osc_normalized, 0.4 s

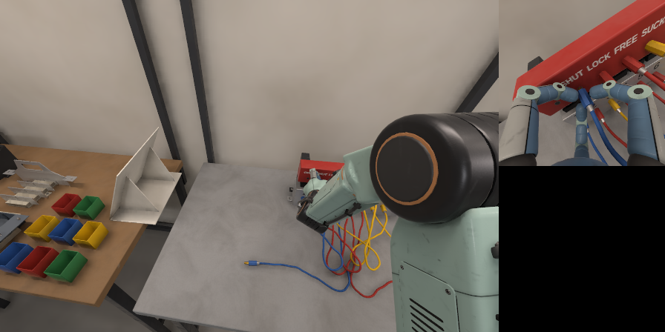R 609 41 1031, 89 -24 -39, -46 -49 -74, 21, tips 0 -15 129, 18 11 132, -18 10 132. Base. Camera 54 222 1565, 75 11 -66, 14 -99 0

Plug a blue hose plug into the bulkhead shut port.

[0.001, 0.001, 0.002, 0.000, 0.000, 0.000, 0.57, 0.000, -0.027, 0.012, -0.010, -0.006, 0.000, 0.008, -0.004, 0.001, 0.000, 0.000, 0.000]
